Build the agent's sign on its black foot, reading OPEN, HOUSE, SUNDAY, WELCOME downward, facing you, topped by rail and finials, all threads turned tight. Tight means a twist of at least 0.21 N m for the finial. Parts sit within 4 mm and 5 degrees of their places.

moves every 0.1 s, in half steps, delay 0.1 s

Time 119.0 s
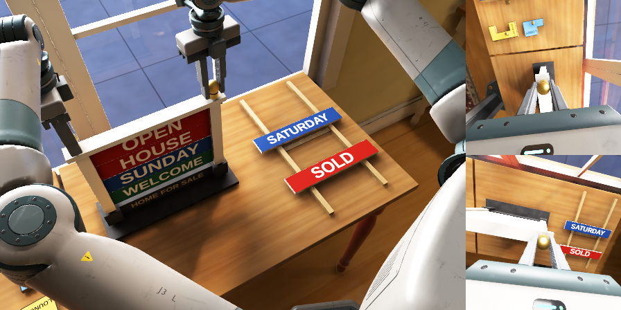C552 R485656416500600500589500545030e567598439 L412656375500600500457500590030e442601296

R503498498501642502500e498482494 L502498496500642500500
R502498496500654500500 L502498496500652500500
R502498499500658500500e499476491 L502498499500656500500
R500498497500660500500 L503498498500658500500
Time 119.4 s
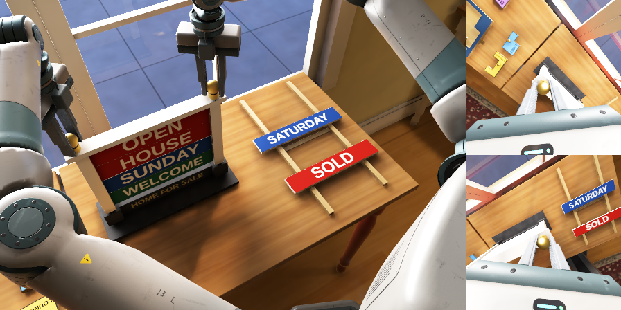C552 R485656416500600500595500467030e568595438 L411656375500600500534500594030e442602296

R502498499500660500500 L503498498500658500500
R502498499500660500500e498474490 L503498498500658500500
R502498499500658500500 L502498496500658500500
R502498499502658499500 L500498497500658500500
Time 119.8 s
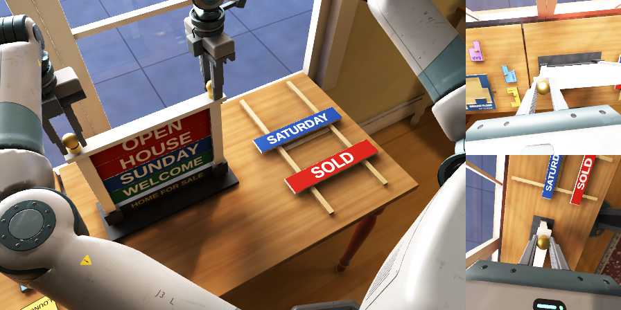C552 R485656416500600500536500407030e568590437 L412656375500600500594500535030e442603296

R502498499502660499500e495472486 L500498497500658500500
R502498499502660499500 L502498499500658500500
R502498499501660502500e497468485 L503498498500658500500
R502498499501660502500 L503498498500658500500
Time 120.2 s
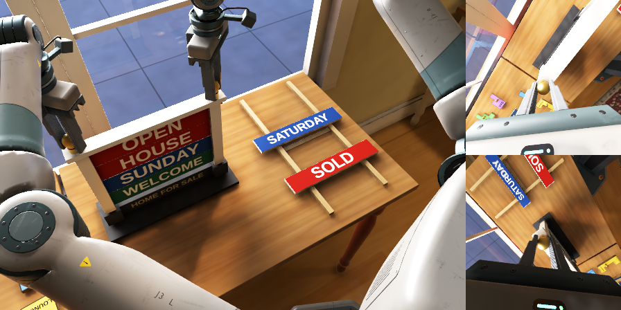C552 R485656416500600500452500412030e569586435 L411656375500600500588500452030e442604296

R502498499501660502500e496468483 L503498498500658500500
R502498499500660500500 L503498498500658500500
R502498499500660500500e492466479 L502498496500658500500
R502498499500660500500 L502498496500658500500
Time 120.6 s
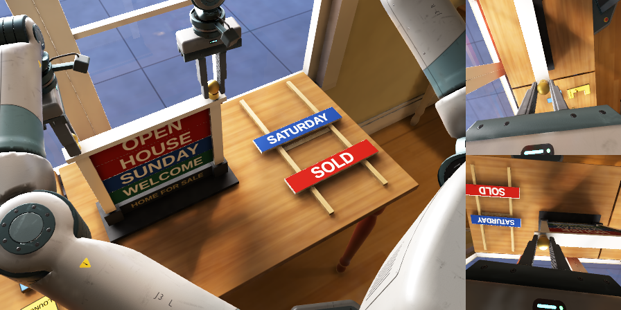C552 R485656416500600500401500489032e569580433 L411656375500600500512500401031e442605296

R502498496500662500500 L503498498500660500500
R500498497500638500500e489470478 L503498498500636500500
R500498497500592500500 L502498496500590500500
L500498497500546500500
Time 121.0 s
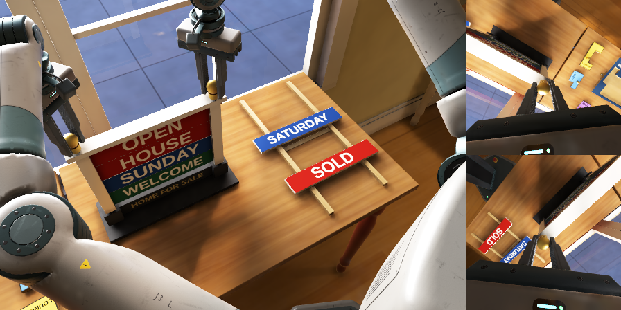C552 R485656416500600500414500551032e569575430 L412656375500600500451500413031e442605296

R502498499
hold
hold
hold
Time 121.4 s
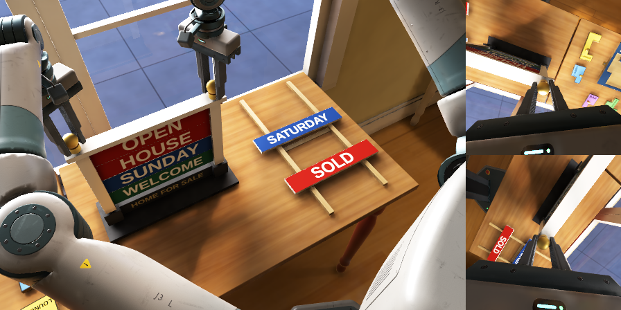C552 R485656416500600500418500557031e569574429 L411656375500600500445500416030e442605297

R502498499500502500529 L502498496500504500530
hold
hold
L503498498
